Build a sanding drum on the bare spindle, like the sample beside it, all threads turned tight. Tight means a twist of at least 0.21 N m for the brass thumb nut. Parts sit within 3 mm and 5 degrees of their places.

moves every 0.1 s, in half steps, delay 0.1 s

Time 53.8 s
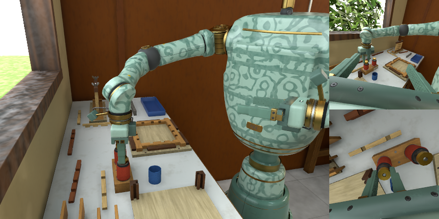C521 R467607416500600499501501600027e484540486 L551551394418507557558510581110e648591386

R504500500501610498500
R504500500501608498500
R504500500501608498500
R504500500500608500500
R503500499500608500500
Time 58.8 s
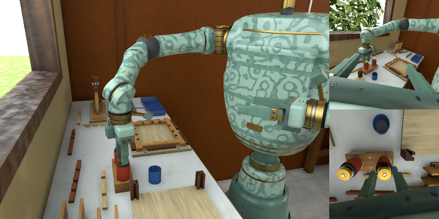C521 R467607416500600499545499411037e483529483 L551551394418507557558510581110e648592386

R502498501500500500463
hold
hold
hold
R500500500500508500500
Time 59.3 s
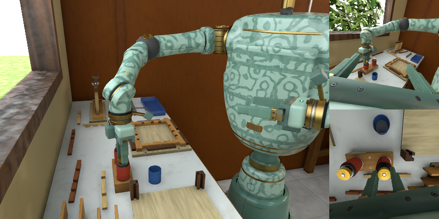C521 R468607416500600499546499411027e483529483 L551551393418507557558510581110e648592386

R500500500500546500500
R500500500500586500500
R500500500500606500500
R500500500502610501500
R499500502502608501500
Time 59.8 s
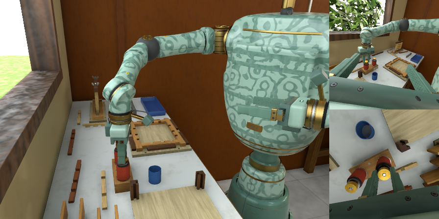C521 R468607416500600499493499400027e483530483 L551551393418507557558510581110e648592386

R501500503500608500500
R501500503500608500500
R502500501501608498500
R502500501501608498500
R502500501501608498500
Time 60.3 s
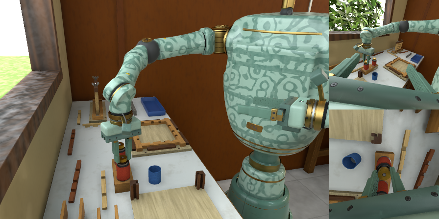C521 R467607415500600499411499454027e483533484 L551551393418507557558510581110e648592386

R501500503501608498500e501518503
R504500501501608498500
R504500501501610498500
R504500501501610498500
R504500501501608498500
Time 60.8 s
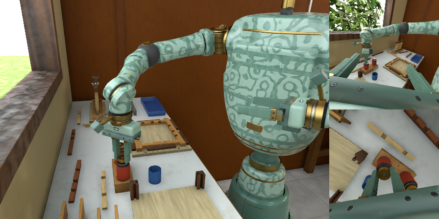C521 R467607416499600499415500553027e483536485 L551551393418507557558510581110e648592386

R504500501499608497500
R504500501499608497500
R504500500499608497500
R504500500501608498500
R504500500501608498500
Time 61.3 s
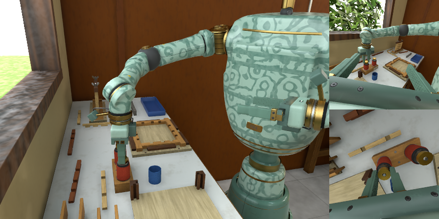C521 R467607416499600499502501600027e484540486 L551551393418507557558510581110e648592386

R504500500499608497500
R504500500498608499500
R503500499500606500500
R503500497501608498500e509524499
R503500499498608499500
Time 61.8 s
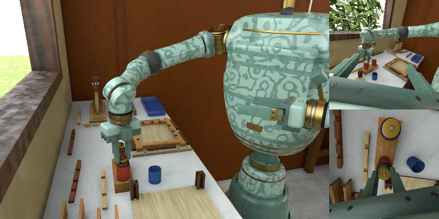C521 R467607416499600500586501551027e485544486 L551551394418507557558510581110e648592386

R503500499498608499500
R503500497499608497500
R503500497500600500500
R503500499498564499500
hold
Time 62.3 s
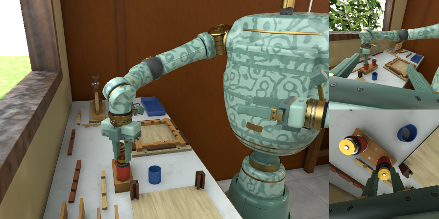C521 R468607416500600500589500454027e487550486 L551551394418507557558510581110e648592386

hold
hold
R501500498500500500510
hold
R501498498
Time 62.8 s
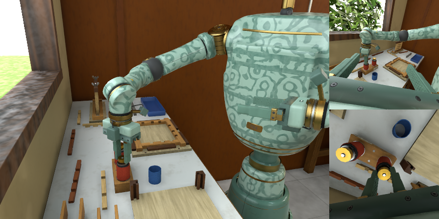C521 R468608416500600500584500445038e487550486 L551551394418507557558510581110e648592386

hold
R502498501498474499500
R500498500498432499500
R500498500500402500500
R499500502500392500500
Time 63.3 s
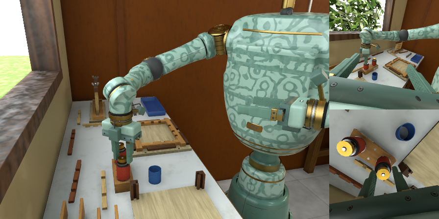C521 R468607415500600499594500467037e487549486 L551551394418507557558510581110e648592386

R499500502500392500500
R501498503500392500500
R502498501499392502500
R500500500499392502500
R500498500500392500500
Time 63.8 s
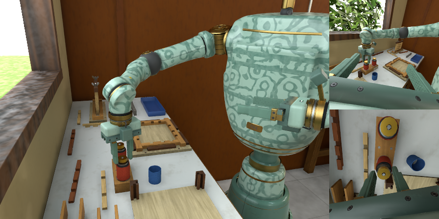C521 R468607416500600499577501564037e485544486 L551551393418507557558510581110e648592386

R500498500500392500500
R500498500500392500500
R502498501500392500500
R502500501498392499500
R500500500498392499500
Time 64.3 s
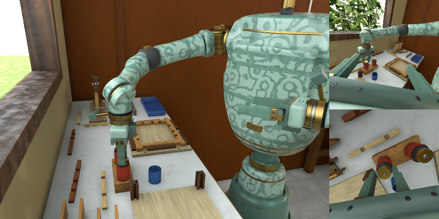C521 R468607416500600500486500599037e484539485 L551551394418507557558510581110e648592386

R499498502500392500500
R501498503500392500500
R502498501500392500500
R500500500500392500500
R500498500498392499500
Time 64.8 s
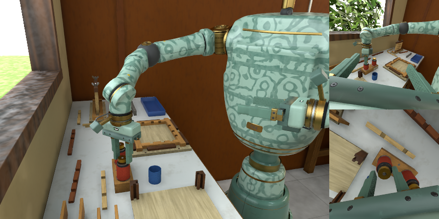C521 R468607416500600500408500539037e483535485 L551551393418507557558510581110e648592386

R500500500498392499500
R499500502500392500500
R500498500499392502500
R502498501498392499500
R502498501500392500500
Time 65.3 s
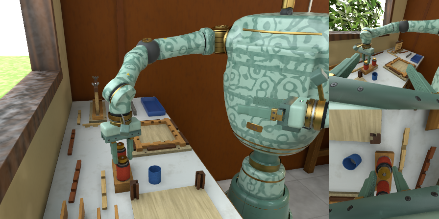C521 R468608416500600499419499441037e483532484 L551551393418507557558510581110e648592386

R500498500500392500500
R500500500500392500500
R499500502500392500500
R501498503500392500500
R502498501500418500500
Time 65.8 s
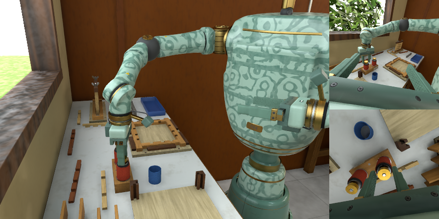C521 R468607416500600499509499400037e483529483 L551551393418507557558510581110e648592386

R500500500500460500500
R500500500
hold
hold
R500498500500500500463
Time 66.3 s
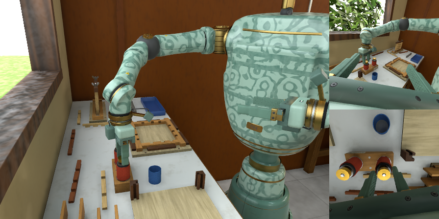C521 R468608416500600499546500411037e483529482 L551551393418507557558510581110e648592386

hold
hold
hold
R502498501500526500500
R502498501500570500500
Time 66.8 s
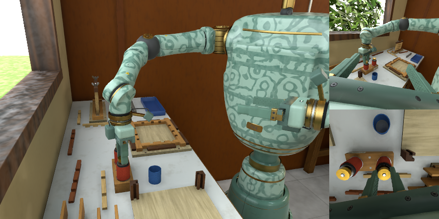C521 R468607416500600500544500410027e483529482 L551551394418507557558510581110e648592386

R500498500500598500500e500514506
R500498500500606500500
R500498500500608500500
R501498503500608500500
R501498503500610500500
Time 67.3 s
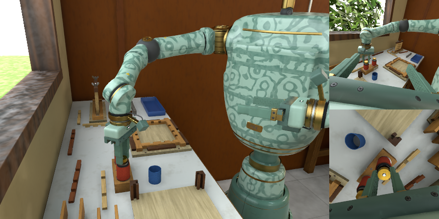C521 R468608415500600499454499411027e483531483 L551551393418507557558510581110e648592386

R502498501501608498500
R502498501501608498500
R502498501500610500500
R501498503501608498500
R502498501501608498500
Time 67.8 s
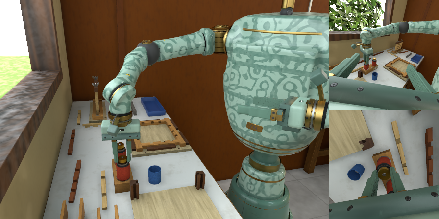C521 R467608415500600499400500494027e483534484 L551551393418507557558510581110e648592386

R502498501501608498500
R504498501501608498500
R504498501501608498500
R504498501501610498500
R504498501501608498500
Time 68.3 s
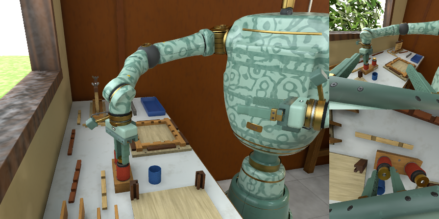C521 R467608416500600499443500582027e484537485 L551551393418507557558510581110e648592386

R504498501501608498500
R504498501500608500500
R504498500500608500500e505522504
R503498499501608498500
R503498499499610497500
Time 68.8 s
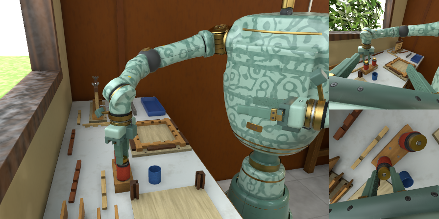C521 R467608416499600500541501591027e484541486 L551551393418507557558510581110e648592386

R503498499498608499500
R503498499500606500500
R503498499500608500500
R503498499498610499500
R503498499498608499500
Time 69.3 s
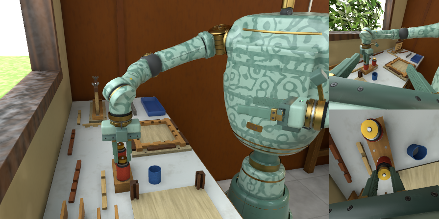C521 R467608416499600500599501511027e486546486 L551551394418507557558510581110e648592386

R503498499499608497500
R503498499499582497500
R503498499500540500500
hold
hold
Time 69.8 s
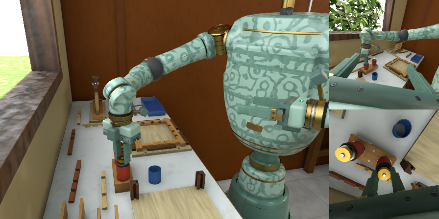C521 R467608416499600500584500445027e487550486 L551551394418507557558510581110e648592386

R501498498498498499510
hold
hold
hold
R501500503500494500500
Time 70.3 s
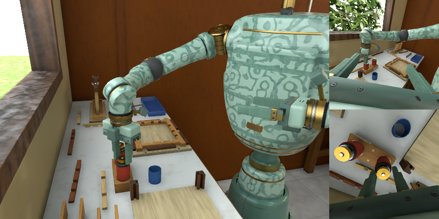C521 R468608415500600499584500446037e487550486 L551551393418507557558510581110e648592386

R501500503500456500500
R500498500500414500500
R500498500500396500500
R500498500500392500500
R499498502500392500500
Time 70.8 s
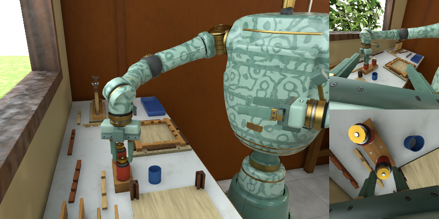C521 R468608416500600499600500507037e486547486 L551551393418507557558510581110e648592386

R501498503500392500500
R502500501499392502500
R500498500499392502500
R500500500500392500500
R500498500500392500500
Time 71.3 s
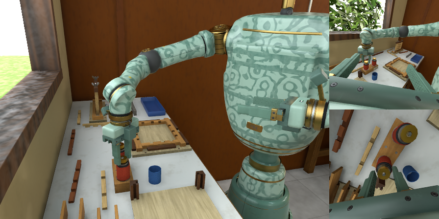C521 R467608416500600499546501589037e485542486 L551551394418507557558510581110e648592386

R502498501500392500500
R502498501498392499500
R500500500498392499500
R499498502500392500500
R502500501500392500500
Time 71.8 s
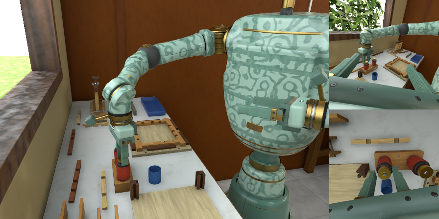C521 R467608416500600499447501585037e484538485 L551551394418507557558510581110e648592386

R502498501500392500500
R500498500499392502500
R500498500498392499500
R500500500498392499500
R499500502500392500500
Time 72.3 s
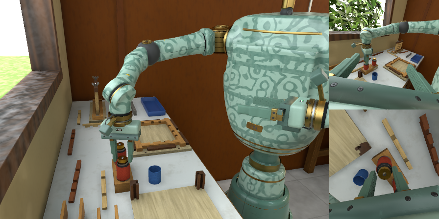C521 R468608416500600499400500499037e483534484 L551551393418507557558510581110e648592386

R502498501500392500500
R502498501500392500500
R500500500500392500500
R500498500498392499500
R499498502498392499500
